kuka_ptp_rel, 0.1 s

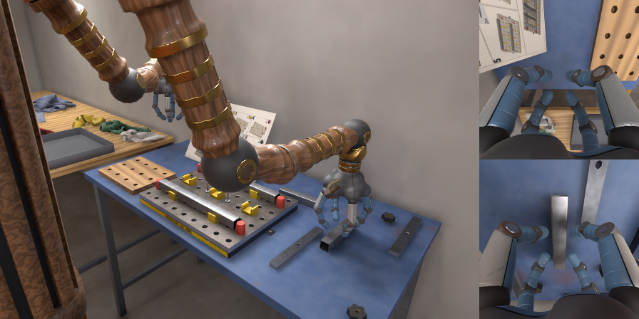R joints 18 15 -9 78 2 -93 -53, 641 -353 903, -1 -1 -100, 72 69 -1, 60, tips 0 -40 179, 39 0 178, 0 39 179, -40 0 179. L joints 1 32 37 79 -19 -105 7, 681 512 1057, 0 0 -100, -71 -71 0, 42, tips 0 31 179, 31 0 179, 0 -30 179, -31 0 179. Torso joints 654. Base. Camera -163 -663 1454, 69 61 -39, 67 -74 1

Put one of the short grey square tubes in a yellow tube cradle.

R: PTP_REL {A1 -0.02, A2 0.02, A3 0.07, A4 -0.95, A5 0.16, A6 0.96, A7 0.06}
R: GRIP(60.0)
L: GRIP(42.1)
